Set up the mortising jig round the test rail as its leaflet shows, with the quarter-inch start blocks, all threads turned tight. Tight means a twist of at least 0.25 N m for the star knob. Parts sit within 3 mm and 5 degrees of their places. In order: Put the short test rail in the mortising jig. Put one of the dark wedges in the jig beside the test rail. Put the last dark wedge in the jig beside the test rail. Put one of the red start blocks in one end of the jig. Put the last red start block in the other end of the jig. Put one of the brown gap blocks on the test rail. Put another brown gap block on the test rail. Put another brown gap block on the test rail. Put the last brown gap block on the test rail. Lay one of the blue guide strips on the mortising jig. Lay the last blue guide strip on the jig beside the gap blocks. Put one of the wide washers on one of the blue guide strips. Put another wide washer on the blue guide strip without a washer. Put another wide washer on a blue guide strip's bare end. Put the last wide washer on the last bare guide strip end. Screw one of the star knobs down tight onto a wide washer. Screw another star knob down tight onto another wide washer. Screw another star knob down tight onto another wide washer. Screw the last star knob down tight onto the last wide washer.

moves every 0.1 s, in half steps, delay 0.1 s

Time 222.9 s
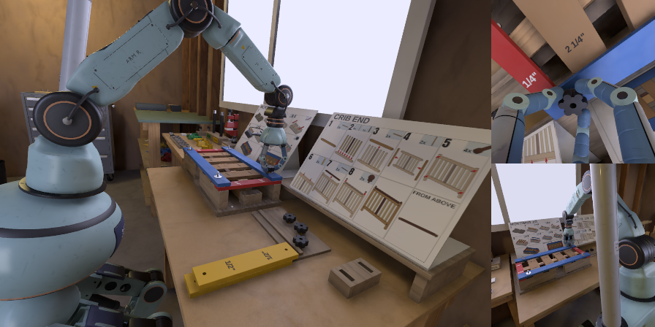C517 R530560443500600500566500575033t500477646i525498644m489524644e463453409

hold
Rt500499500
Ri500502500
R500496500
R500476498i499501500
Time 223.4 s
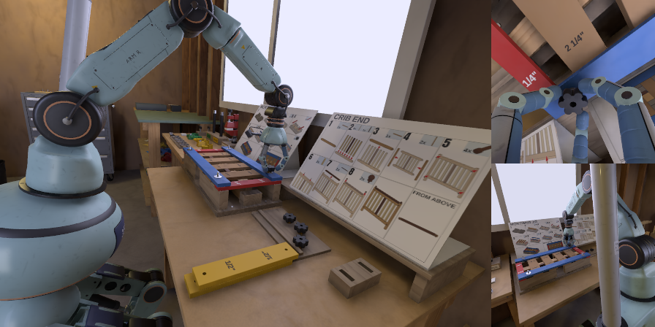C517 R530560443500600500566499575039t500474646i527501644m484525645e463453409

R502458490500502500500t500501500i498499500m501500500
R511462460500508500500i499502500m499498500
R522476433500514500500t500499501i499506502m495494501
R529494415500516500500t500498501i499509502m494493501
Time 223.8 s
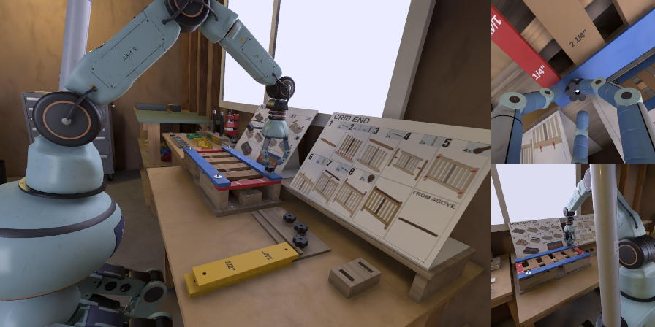C517 R531553439501600501568499573037t500475646i526502644m484525645e460451407

R529510413500518500500i499508502m494493501
R526530419498518500500i499506501m496495501
R524548427498516500500t500499500
R522562433500514500500i500502500m498498500
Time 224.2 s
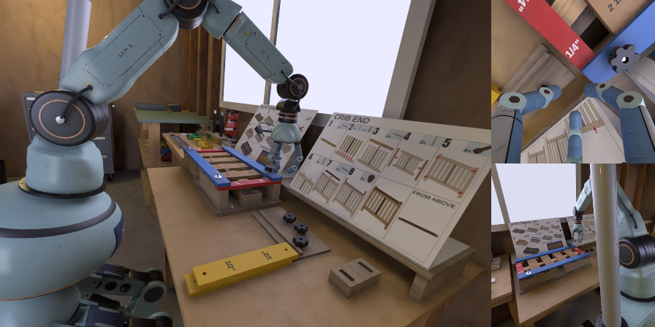C517 R537555420500600501577499563038t500473647i524512646m478516646e463451400

R520566437500512500500m499499500
R518566440498512500500
R518564444498512500500
R513554460500508498500
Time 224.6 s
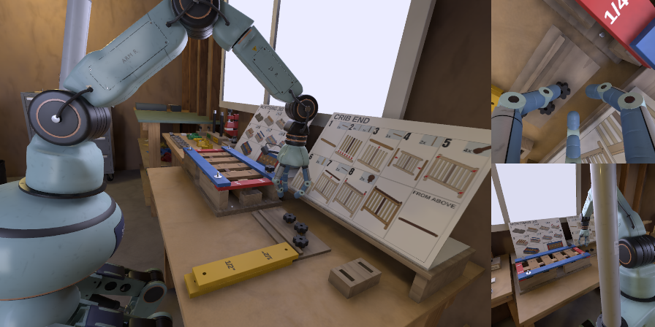C517 R541569406500600500584500555039t500472647i524513647m476514647e471457396

R507542476500504498500
R502524490
hold
hold
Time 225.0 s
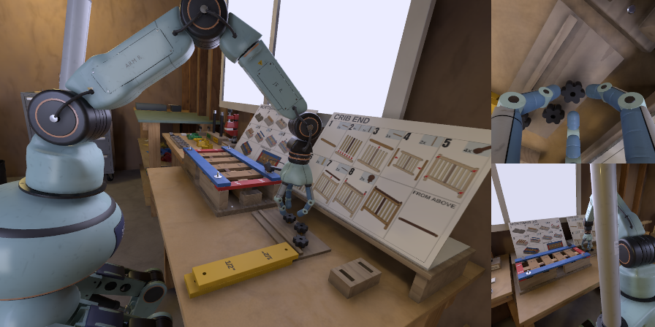C517 R543579400500600500586499552039t500472647i524513646m476514647e476462394

hold
R500512500500502500500
R500522500
R500524500
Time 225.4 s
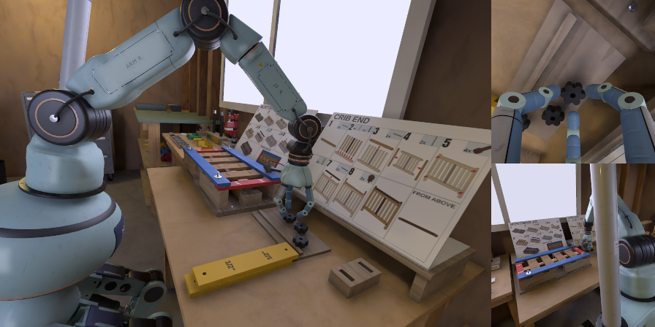C517 R543580400500600500586499551039t500472647i524513646m476514647e476462394

R500520500
R500512500
hold
hold
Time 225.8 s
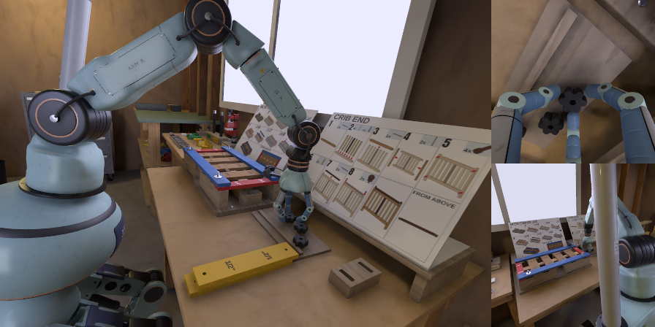C517 R543584400500600500586499551039t500472647i524513646m476514647e478464394

Rt500512500i490495500m510494500
Rt500503499i496498499m504497499
Rt500503500i497498500m503498500
Rt500503499i497498499m503498499
Rt500507498i493496497m507496497
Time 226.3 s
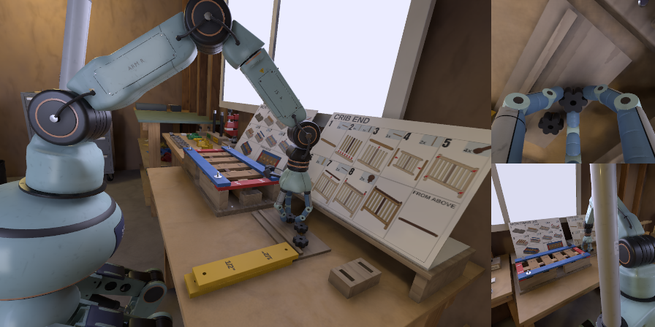C517 R543584400501600500586499551030t500477646i520511647m480512647e478464394

Rt500510496i489494495m512493495
R500488500t500510496i488494494m512493494
R500464500i489494495m511493495
R488448504500498500500
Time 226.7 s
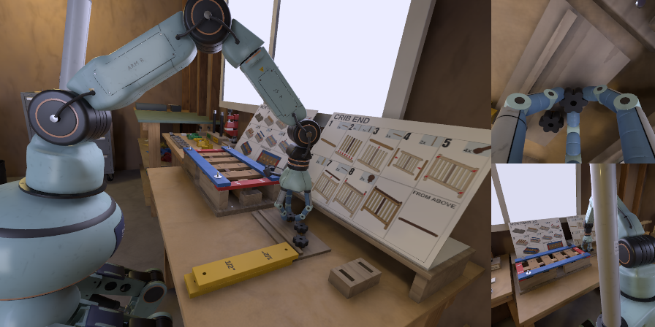C517 R543582400500600500586499551027t500479646i519511646m481511646e477464394

R468446511500494500500
R449442519500490500500
R433436522500488500500
R423440526500486502500
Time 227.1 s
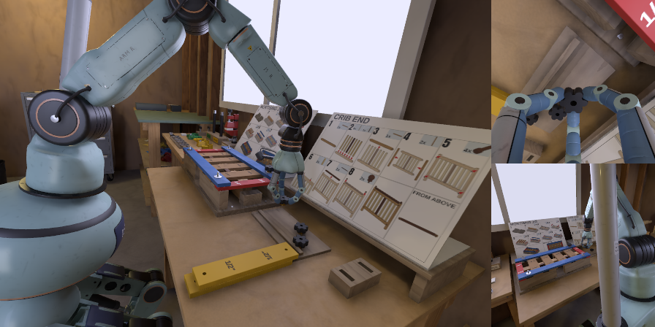C517 R535569403501600500583499555027t500479646i519511646m481511646e468454394

R419444528500484502500
R417452530500484502500
R413460529500484502500
R407466531500482502500
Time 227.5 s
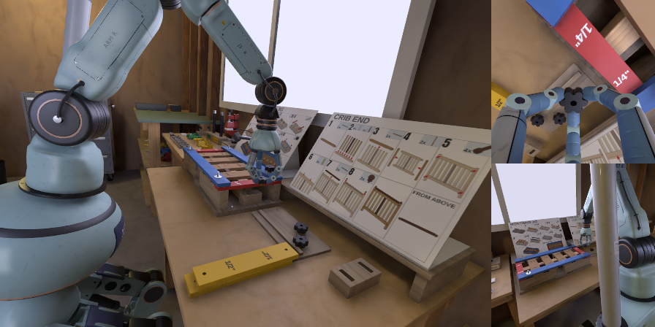C517 R517557409501600501576499565027t500479646i519511646m481511646e452442395

R407468531500482502500
R407474533500482502500
R405484533500482502500
R419498528500484502500
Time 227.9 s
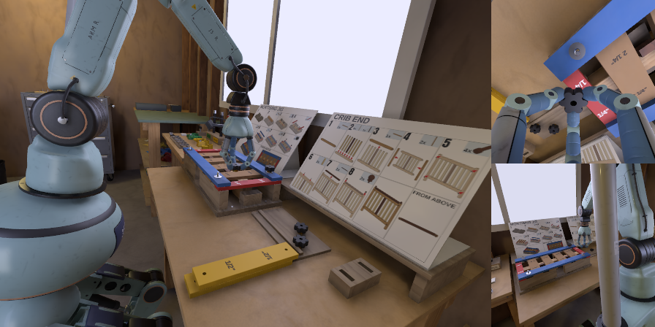C517 R496551416501600500567499575027t500479646i519511646m481511646e435433394

R445514518500488502500
R470518511
hold
hold
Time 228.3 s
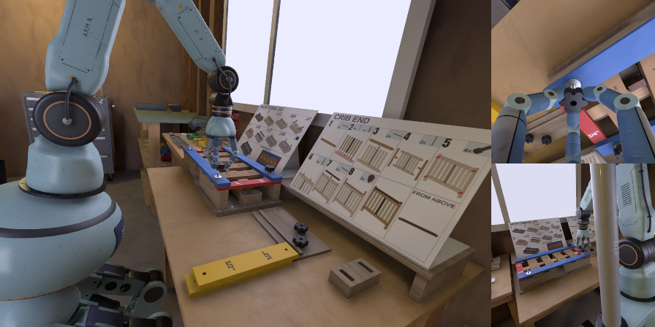C517 R485553420501600500561499579027t500479646i519511646m481511646e428431392

R500500500
Ri490493496
R500504500
R500510500
R500518500
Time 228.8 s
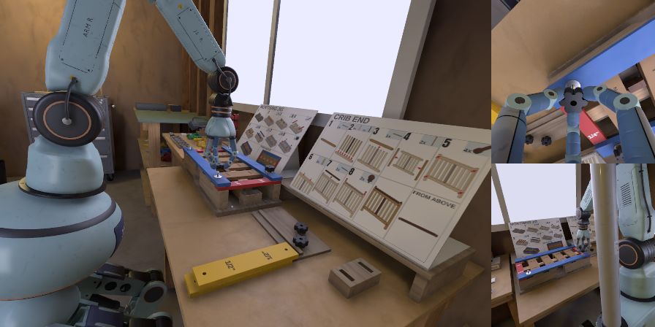C517 R485554420500600500561499579027t500479646i519511646m481511646e429431393

R500522500
R500518500500524500500
R500508500500568500500
R500502500500598500500
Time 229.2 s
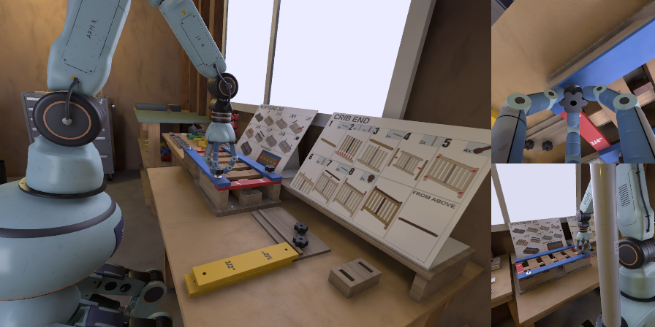C517 R485558420500600500567500574027t500479646i519510646m481511646e431432394

R500502500500608500500
R500502500500584500500
R500502500500542500500
hold
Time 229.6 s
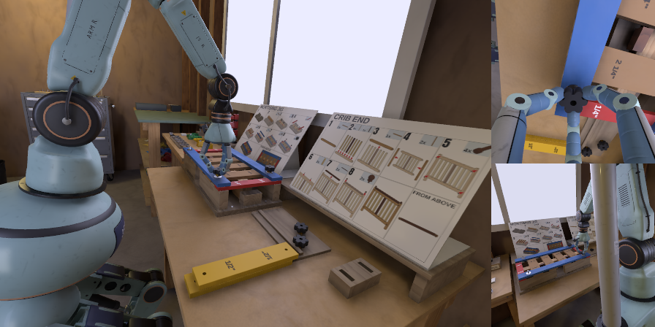C517 R485558420500600500599500514027t500479646i519510646m482511646e431432394

hold
R500502504t500507498i492496497m507494497
R498502506t500502499i497499499m502498499
R496502508t500499500i501500500m500501500
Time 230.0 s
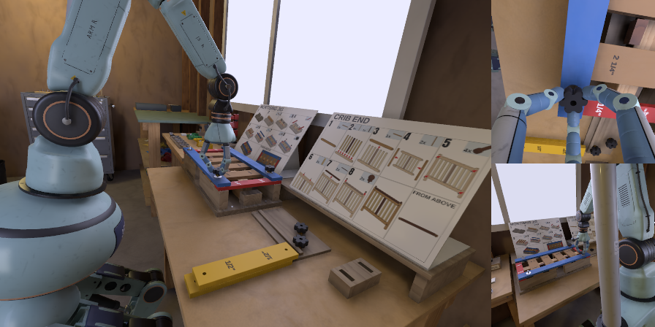C517 R485558420500600500600500509027t500479646i519510646m481511646e432432394

R496504510t500497500i504501500m498502500
R494504510t500495500i506501500m498502499
R494502508t500489500i510505500m494505499
R496502508t500491500i507505500m495504499
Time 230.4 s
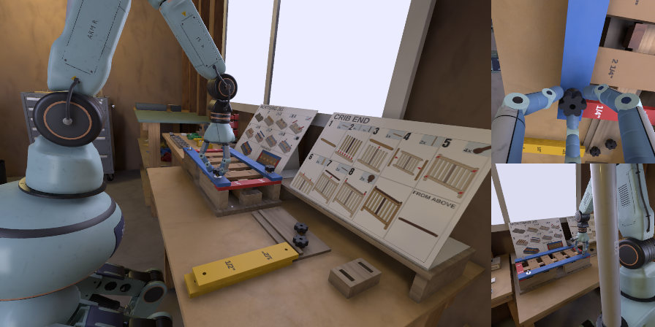C517 R485558421500600500600500509035t500476647i522512646m475514647e431432394

R494502506500498500500m496504499
R482502499500492500500
R470500495502484500500
R464500499502482500500m501498500
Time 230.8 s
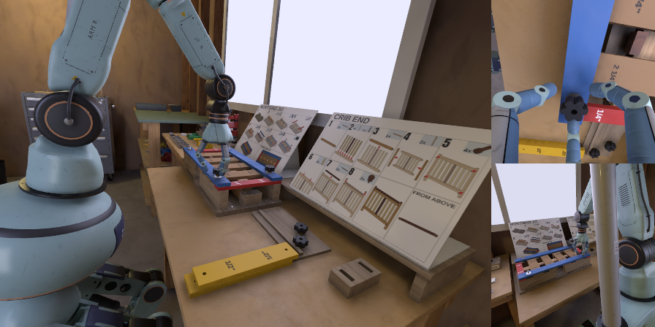C517 R482559422500600500599500511052t500467647i528516646m469520646e431432394

R466500507500482500500m503495500
R469500519500482500500m506493500
R475502527500480502500m509493499
R487502534500480502500m513495498
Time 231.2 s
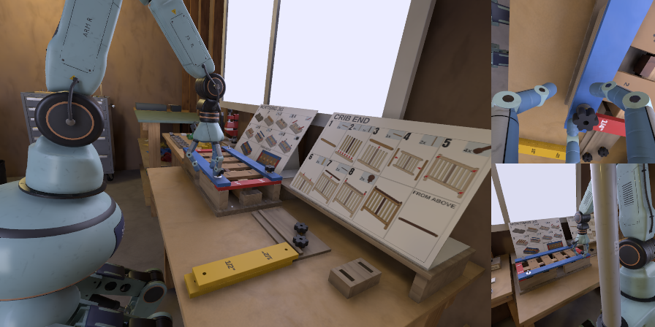C517 R475558424501600501597499525057t500467647i529516646m461519647e427431392

R505500536500480500500m514496498
R523500529500480500500m513501499
R534502515502480500500m508505500
R536504497502480500500m503508501
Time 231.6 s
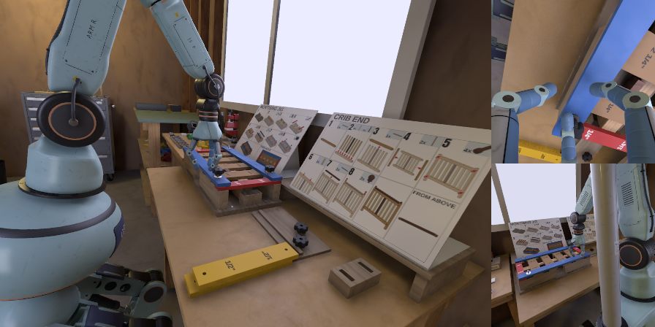C517 R475558430501600500593500538046t500467647i529517646m474506644e429432395

R533504483502480502500m497510503
R527504475500480502500m493513504
R517504468500482500500m489511504
R505502464500482500500m488509503
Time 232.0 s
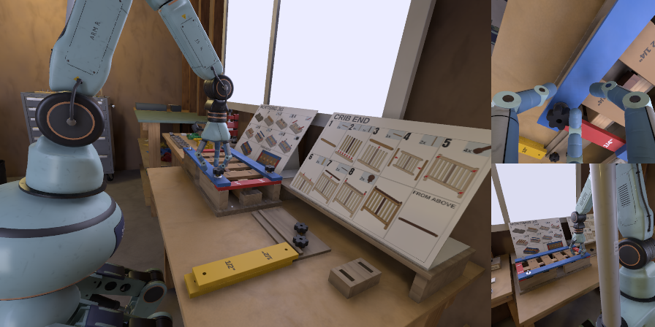C517 R482558427500600500586500551043t500467647i529517646m484515644e432433395

R495500462500482500500m489505502
R485500468500482500500m490502502
R475500473500482500500m492498501
R470500483498482500500m496494501
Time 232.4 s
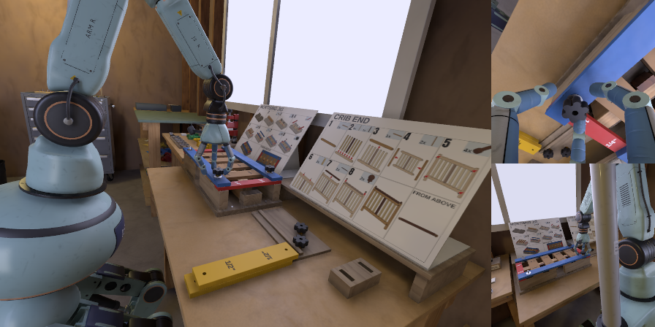C517 R481559420500600501578499563054t500467647i529517646m472528647e429431393

R466502493498482500500m500491500
R464502503500482502500m505489499
R466500513500482502500m511486498
R475500527500482502500m516488497
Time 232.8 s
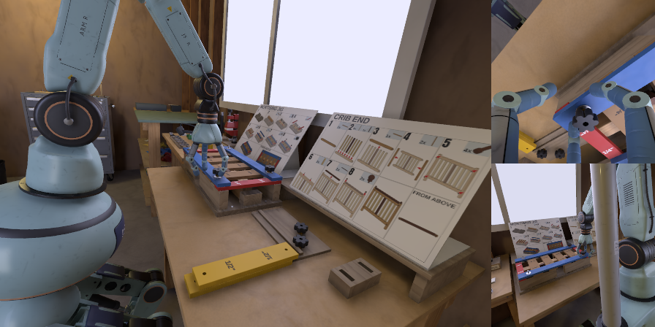C517 R475559418501600501569499573061t500467647i529517646m457524648e425430391

R491500538500480500500m520493497
R511502534500480500500m517500498
R527502525500480500500m510505499
R534502511502480502500m504507501
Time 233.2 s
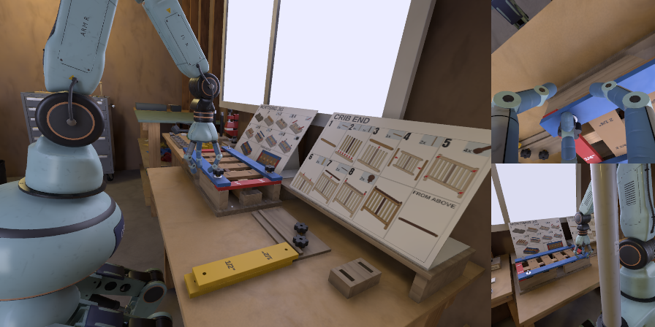C517 R472559424501600500558500581046t500467647i529517646m474506644e425430392

R536502501502480502500m497507502
R534504489500482500500m493509504
R531504479500482500500m489508504
R523502469500482500500m486507505
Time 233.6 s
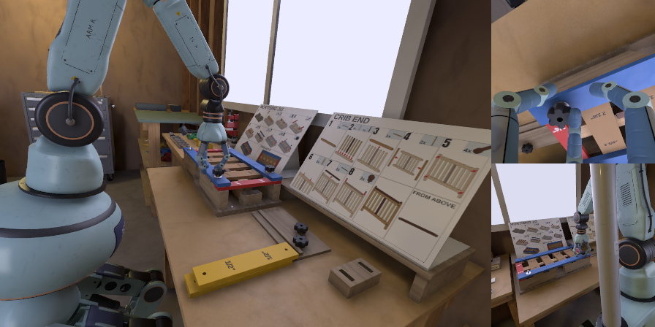C517 R479559424500600500546499589041t500467647i529517646m485514643e429432394

R511502462500482500500m485502503
R497502464500482500500m488497502
R487500466498482500500m492493501
R479500471498484500500m497492500
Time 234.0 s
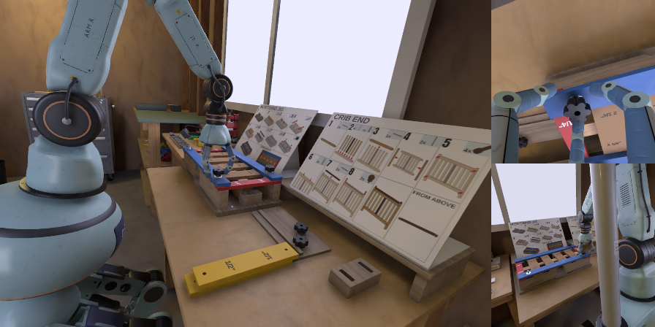C517 R482559417500600501532499595055t500467647i529517646m469525648e429431393

R473500479500484500500m502491499
R468500491500482500500m506491498
R466500501498482500500m509493498
R471502517498482500500m512494498
